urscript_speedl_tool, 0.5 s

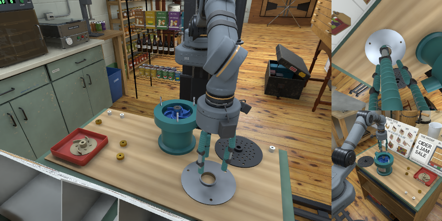R 120 427 407, 0 100 0, -93 0 38, 61. Base. Camera 1334, -1 52 85, 100 2 0

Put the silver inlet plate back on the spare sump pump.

speedl(in_tool([0.000, 0.001, 0.068, 0.00, 0.00, 0.00]), a=5)
rq_move(133)
set_base([0.000, 0.000, 0.000])
